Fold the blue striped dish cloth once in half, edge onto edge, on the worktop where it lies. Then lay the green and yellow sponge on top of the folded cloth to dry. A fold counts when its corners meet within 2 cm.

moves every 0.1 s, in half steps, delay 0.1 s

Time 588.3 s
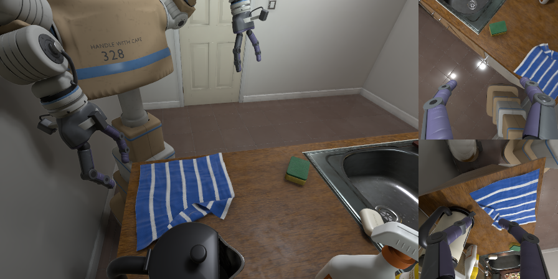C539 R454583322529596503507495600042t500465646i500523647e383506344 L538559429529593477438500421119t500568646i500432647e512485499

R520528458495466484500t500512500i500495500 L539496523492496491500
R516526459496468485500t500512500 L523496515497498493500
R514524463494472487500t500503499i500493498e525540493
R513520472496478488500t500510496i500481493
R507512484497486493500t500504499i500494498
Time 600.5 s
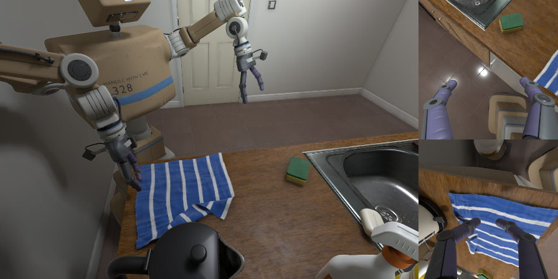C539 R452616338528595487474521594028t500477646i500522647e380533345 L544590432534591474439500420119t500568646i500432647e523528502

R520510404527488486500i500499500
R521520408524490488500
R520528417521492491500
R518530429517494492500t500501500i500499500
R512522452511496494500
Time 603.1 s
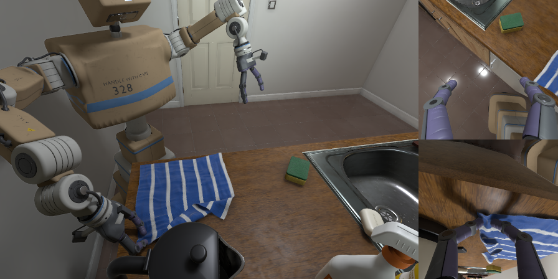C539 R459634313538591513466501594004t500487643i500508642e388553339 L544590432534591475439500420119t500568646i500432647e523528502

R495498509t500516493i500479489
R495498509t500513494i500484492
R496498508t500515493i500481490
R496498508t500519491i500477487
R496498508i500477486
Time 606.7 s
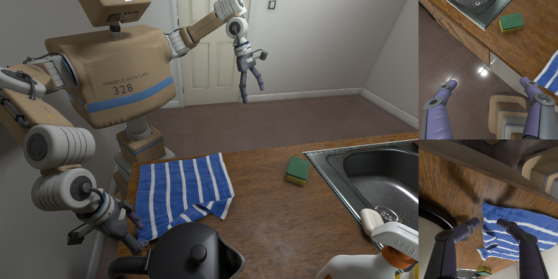C539 R460627311530594516453500588031t500476646i500523647e401553345 L544590432534591474439500420119t500568646i500432647e523528502

R497520503
R495514504
R495512504t500501500i500498500
R497508505t500504500i500495500
R496502508
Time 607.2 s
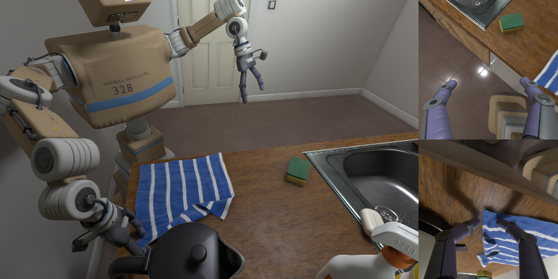C539 R460632310530594516453500588030t500476646i500522646e401555345 L544590432534591474439500420119t500568646i500432647e523528502

R495498509t500504500i500495500
R493498508t500504500i500496500
R492498509t500504500i500496500
R493498511t500504500i500496500
R495498509t500504500i500496500
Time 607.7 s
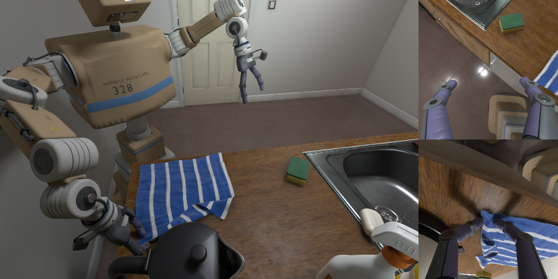C539 R459633312530594516453500589016t500483646i500516646e399554344 L544590432534591474439500420119t500568646i500432647e523528502

R495498509t500504500i500496500
R493498511t500504500i500496500
R493498511t500504500i500496500
Rt500504500i500496500
R495498507t500504500i500496500
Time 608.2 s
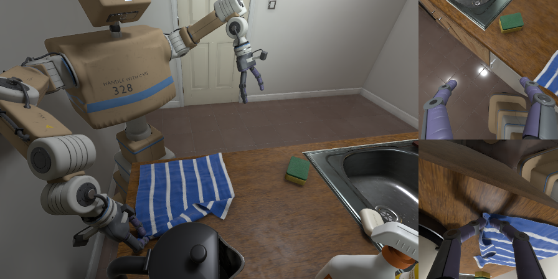C539 R458633313530594516453500589004t500489646i500509646e396553343 L544590432534591474439500420119t500568646i500432647e523528502

Rt500504500i500496500
Rt500504500i500496500
Rt500505500i500495500
Rt500506500i500494500
Rt500507499i500493499
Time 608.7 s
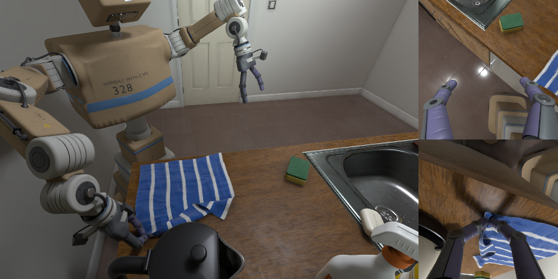C539 R458633314531594516454500589000t500492647i500507647e395553342 L544590432534591474439500420119t500568646i500432647e523528502

Rt500510495i500486493
R498496504t500521489i500471483
R498486504t500529482i500460471
R498472504t500527483
R498464507497500500500t500521488i500468480
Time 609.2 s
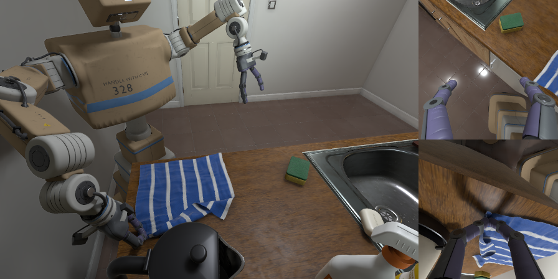C539 R458632314530594516453500589000t500495646i500505647e396553343 L544590432534591475439500420119t500568646i500432647e523528502

R496460511494502502500t500523486i500466477
R496460514490506503500t500525484i500463474
R496466514488506502500t500527483i500461471
R494474512491504502500t500505498i500491496
R496484508496502501500
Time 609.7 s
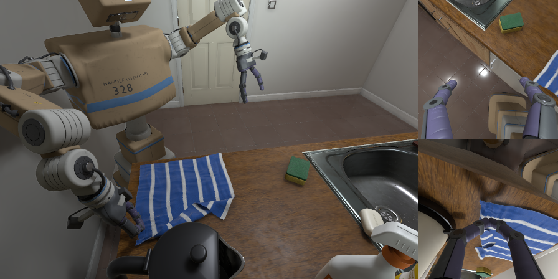C539 R458622316530595508456506590000t500496646i500505647e391545343 L544590432534591474439500420119t500568646i500432647e523528502

Rt500504498i500492496
Rt500504497i500493496
Rt500503498i500494497
Rt500502498i500495497
Rt500503498i500494497
hold
R497498505
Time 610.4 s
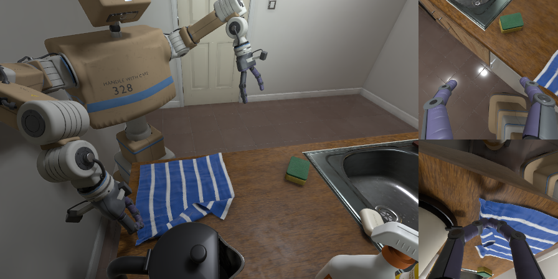C539 R458621316529595507457507590000t500493646i500506647e390544343 L544590432534591474439500420119t500568646i500432647e523528502

Ri500495498
hold
hold
R501498502500504497500t500502499i500496498
R506500501503508495500t500496499i500503499
R512500498505512491500t500487500i500512500
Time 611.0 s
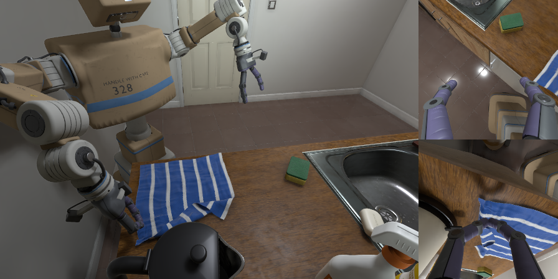C539 R458621316530595507458507590000t500493646i500506647e390545342 L544590432534591474439500420119t500568646i500432647e523528502

R514502499507514489500t500484500i500517500
R516502500507516487500i500514501
R517502499509516485500i500507500
R517502499509516485500t500499500
R516504497509518485500
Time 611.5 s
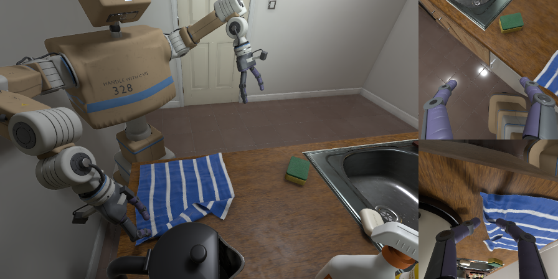C539 R463622315541591508472504596029t500477646i500522647e386550340 L544590432534591474439500420119t500568646i500432647e523528502

R514504499507518487500
R514506499507516487500t500501500
R511512501505510491500i500499500
R507518502502506493500
R501524502
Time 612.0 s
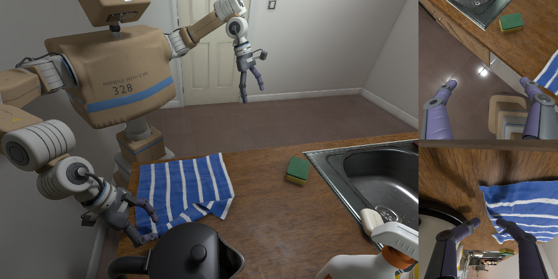C539 R467625314551585508485500599028t500478646i500522647e383555338 L544590432534591474439500420119t500568646i500432647e523528502

R498526501
R498524501
R500520503
R498516504
R498512504t500504501i500495500
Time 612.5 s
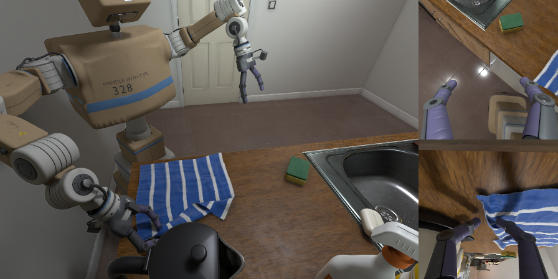C539 R467632314552585507485500599027t500478646i500521647e383559337 L544590432534591474439500420119t500568646i500432647e523528502

R498506504
R498500507t500504500i500495500
R496502508t500506500i500495500
R496502511i500495500
R496500511t500506500i500495500
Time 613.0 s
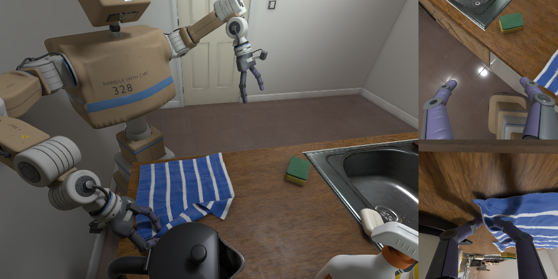C539 R467633315553585507485501599017t500482646i500516647e382560337 L544590432534591474439500420119t500568646i500432647e523528502

R496502511t500506500i500495500
R496502511t500506500i500495500
R496502511t500506500i500495500
R496502511t500507499i500495500
R498502510t500507499i500495500
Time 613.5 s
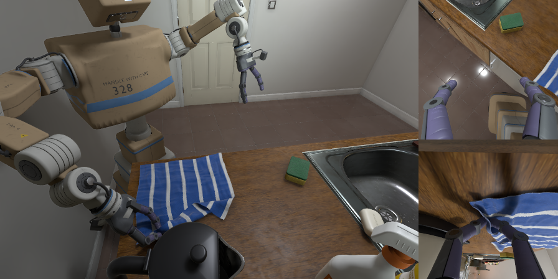C539 R467633317553585507485501599003t500490647i500509647e381560337 L544590432534591474439500420119t500568646i500432647e523528502

R496502508t500507499i500494499
Rt500507499i500493499
Rt500508496i500489495
Rt500519490i500474486
Rt500528483i500462475
Rt500530481i500460471
hold
Ri500460472
Rt500529482
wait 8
R497492505
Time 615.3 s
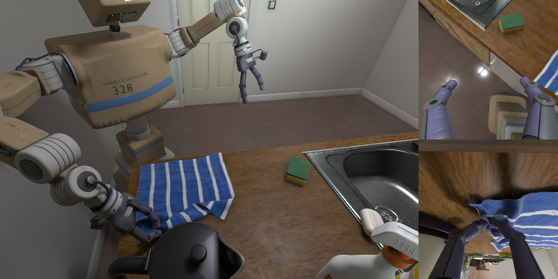C539 R467633317553585507485501599000t500493647i500507647e381560337 L544590432534591474439500420119t500568646i500432647e523528502

R497480505
R499464506498500501500t500527484i500463475
R498456510495500504500t500521489i500471483
R496454514491502508500t500516493i500478489
R495454519485502510500t500517492i500476488
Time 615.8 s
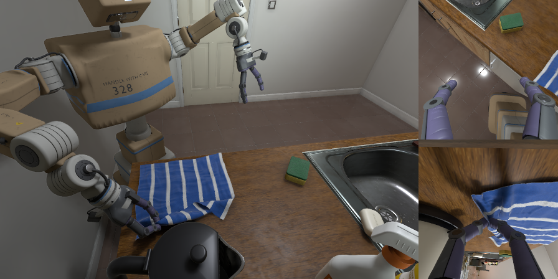C539 R466625319550586504486504599000t500493647i500507648e380554337 L544590432534591474439500420119t500568646i500432647e523528502

R495452532482502512500t500516493i500478489
R494452543483502514500t500516492
R490456552483502514500
R488462556484502513500t500517491i500476487e517456517
R488468561485502510500t500520489i500472484
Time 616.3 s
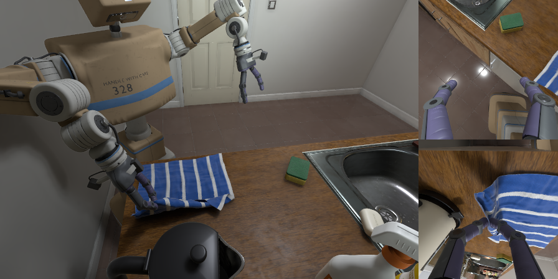C539 R465615328542590490487517598000t500493647i500507648e382546340 L544590432534591475439500420119t500568646i500432647e523528502

R487474564485502510500t500522488i500469481
R487482567486502511500t500520490i500472485
R487486567486502511500t500522488i500469481
R487492567488502510500t500524486i500465478e540460534
R487496567488500510500t500527484i500462475e542448546
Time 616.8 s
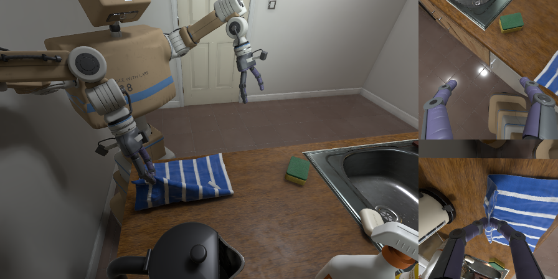C539 R461610346532591476487530595000t500493647i500507648e389534347 L544590432534591475439500420119t500568646i500432647e523528502

R484502567486502511500t500529482i500460471e548450554
R486508568486502511500e556456560
R486514565486502511500e563466565
R486518563486502511500e564480564
R489518550488502510500t500526484i500462475e557490554
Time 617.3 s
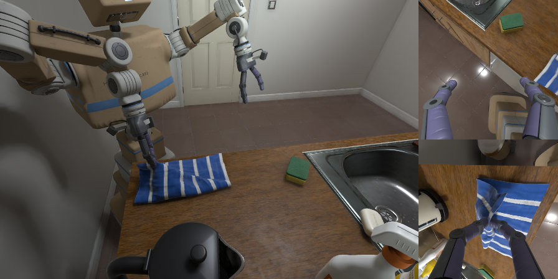C539 R458613362523590463485541590000t500494647i500507648e403523362 L544590432534591474439500420119t500568646i500432647e523528502

R492512532492502506500t500521489i500470483e537494540
R493504516495500504500t500515493i500478489
R494500505
hold
hold
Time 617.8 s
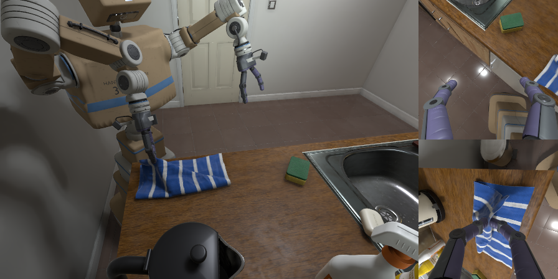C539 R457615366520589459484544588000t500493647i500508648e408522368 L544590432534591474439500420119t500568646i500432647e523528502

hold
Rt500516492
hold
R497498500
hold
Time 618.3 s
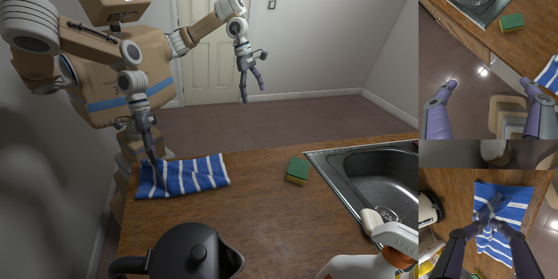C539 R457615366520589459484544588000t500493647i500507648e408522368 L544590432534591474439500420119t500568646i500432647e523528502

hold
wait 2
R497498500
R497496500 L493500495498500501500t500488500i500512500
R497492500 L486504486495498504500e495494491
R497490500 L475508469492494509500t500490500i500512500e490488485
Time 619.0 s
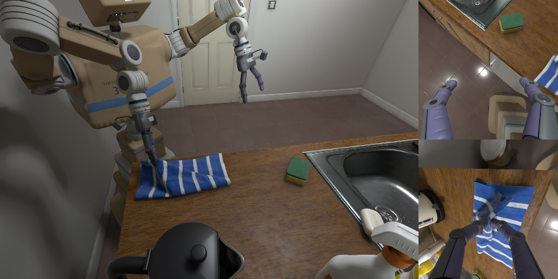C539 R457615366520589459484544588000t500493647i500507648e408522368 L543591431533591474440499420106t500561646i500439647e523527501

R496488501 L461514449487490516500t500495500i500512500e488490476
R494488499 L451522436482488519500t500496500i500512500e492496471
R494488499 L449526430479488522500t500495500i500512500e498508468
R497486500 L449526430479488522500t500494500i500512500
R497486500 L448526429479486525500t500492500i500512500
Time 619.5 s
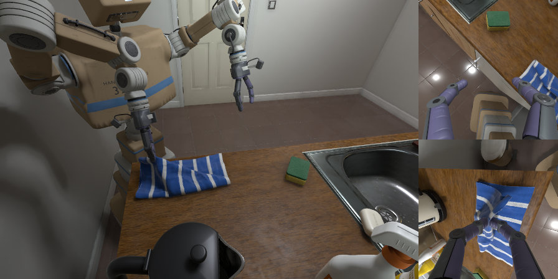C539 R457613366520589459484544588000t500493647i500507648e407521368 L534595418524591466448482417081t500552646i500455647e521526496

R497486500 L446524430478486523500t500492500i500512500
R496488501e494490505 L446526430478488523500t500492500i500510500
R496486501e492484509 L446528430479488522500t500492500i500505500
R496486501e492484509 L448526432479488522500t500489500i500504500
R494486499e493488508 L446528430478488523500t500488500
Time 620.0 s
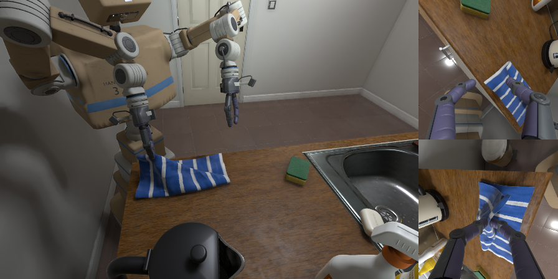C539 R456610366520589459484544588000t500493647i500507648e405518369 L521603399510587451464457417054t500540646i500470647e523534486

R497486500 L448530432478486523500t500494499i500511498
R497486500 L451532439481488521500t500496500i500501500
R497486500 L456534448481490518500
R496488501 L458536457483490517500
R497488503 L457540463484490515500
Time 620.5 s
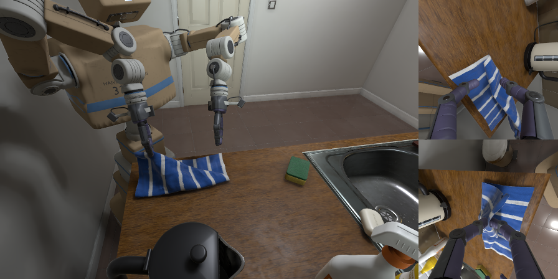C539 R456607365520589459484544588000t500493647i500507648e403516371 L508611382500578437484438423038t500529646i500474646e524546477

R497488503 L465536469487492513500
R497490500 L472526479490494510500i500499500
R497492500 L482516487492496506500
hold
hold
